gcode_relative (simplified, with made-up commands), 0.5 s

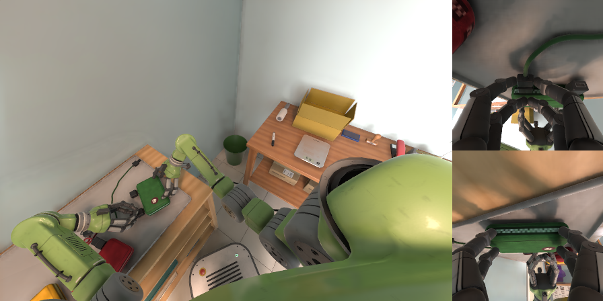R 495 136 53, -14 63 -77, -97 -23 0, 103, tips 18 -59 147, 18 59 146, -18 59 146, -18 -59 146. L 416 268 46, 15 -63 -76, 97 23 0, 24, tips 19 16 147, 18 -24 147, -18 -6 144, -18 7 144. Base. Head -22 52. Camera 103 -26 707, 57 -23 -79, -37 -93 0

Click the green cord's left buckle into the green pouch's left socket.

T1 G91 G1 X0.0 Y0.0 Z0.0 A0.0 B0.0 C0.0 S102.9
T2 G91 G1 X-0.2 Y0.5 Z11.5 A0.6 B0.3 C0.0 S46.2
T2 M100 (thumb) 0.0 12.7 1.2
T2 M100 (index) 0.0 -9.8 -0.5
T2 M100 (middle) 0.0 -20.6 2.5
T2 M100 (ring) 0.0 19.6 2.5
